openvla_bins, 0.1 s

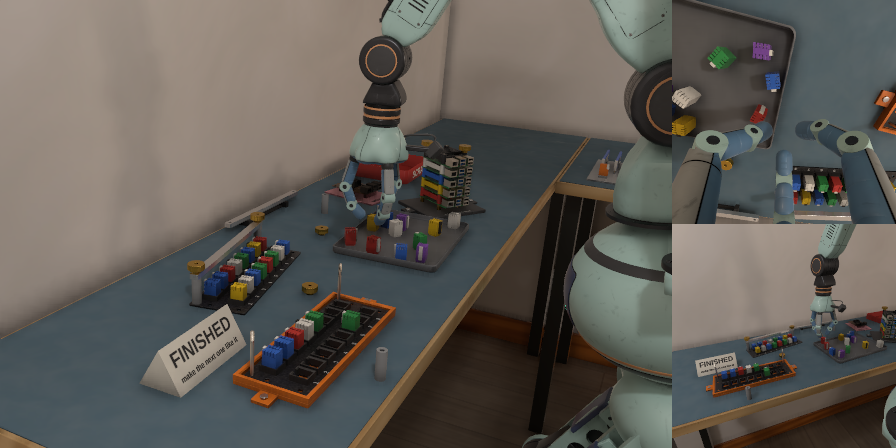R 64 -20 1172, -6 94 33, -65 21 -73, 28, tips 0 -22 147, 19 11 147, -19 11 146. Base. Camera 465, 5 -94 -34

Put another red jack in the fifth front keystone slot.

128 132 136 128 131 127 50 128 128 128 128 128 128 128 128 128 128 128 128
